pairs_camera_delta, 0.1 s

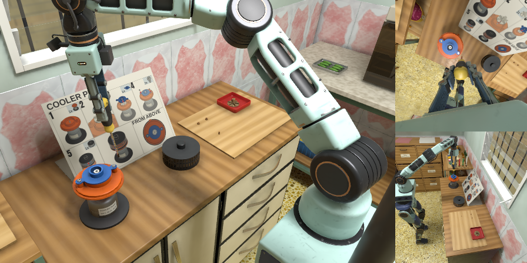R -239 -58 810, 3 76 64, 0 -64 76, 32. Base. Camera 1637, 3 -81 -59

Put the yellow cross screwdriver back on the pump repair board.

position x=+10 y=-1 z=+10 rotation rx=+6.3 ry=+18.3 rz=+11.4 grip=-9 | base forward=+0 left=+0 turn_left=+0.0
